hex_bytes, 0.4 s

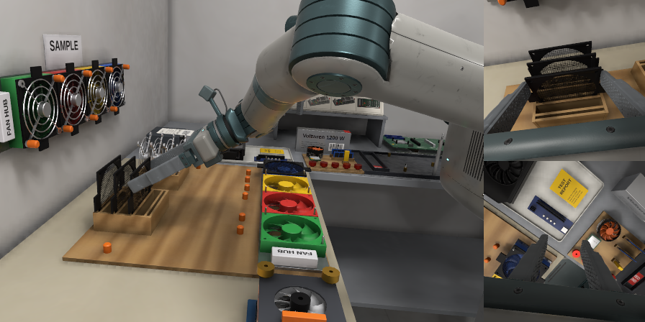R 173 209 1230, 0 100 0, 90 0 44, 56. L -181 275 741, -84 53 5, 7 0 100, 119. Base. Camera 385, 2 30 95, 100 -6 0

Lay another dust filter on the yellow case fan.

8008008008008008008FC9EF8086B38187F07F2263800800800
